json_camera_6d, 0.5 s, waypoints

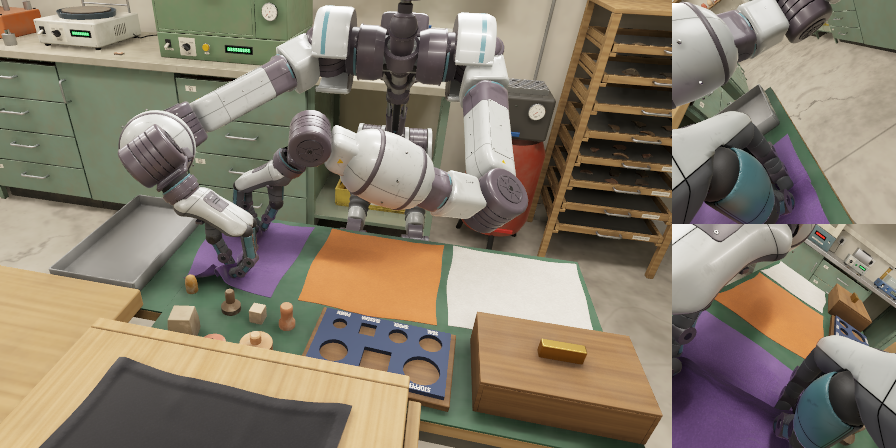R -197 79 918, -2 85 53, 97 14 -19, 0, tips 22 53 151, 28 70 153, 6 65 151. L -165 -2 1048, -4 85 52, 97 16 -19, 0, tips 22 -53 151, 27 -72 154, 6 -68 152. Camera 576, 3 -85 -53
{"right": {"position": [-0.197, 0.079, 0.918], "rotation": [0.238, -0.510, 0.827, 0.971, 0.143, -0.191], "gripper": 0.000, "thumb": [0.022, 0.053, 0.151], "index": [0.028, 0.070, 0.153], "middle": [0.006, 0.065, 0.151]}, "left": {"position": [-0.165, -0.002, 1.048], "rotation": [0.245, -0.499, 0.831, 0.969, 0.164, -0.187], "gripper": 0.000, "thumb": [0.022, -0.053, 0.151], "index": [0.027, -0.072, 0.154], "middle": [0.006, -0.068, 0.152]}}

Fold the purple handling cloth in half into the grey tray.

{"right": {"position": [-0.199, 0.084, 0.918], "rotation": [0.238, -0.509, 0.827, 0.971, 0.146, -0.190], "gripper": 0.000, "thumb": [0.026, 0.083, 0.137], "index": [0.029, 0.048, 0.144], "middle": [0.006, 0.059, 0.149]}, "left": {"position": [-0.166, 0.002, 1.048], "rotation": [0.243, -0.499, 0.832, 0.969, 0.159, -0.187], "gripper": 0.000, "thumb": [0.026, -0.083, 0.137], "index": [0.029, -0.049, 0.145], "middle": [0.006, -0.059, 0.149]}}
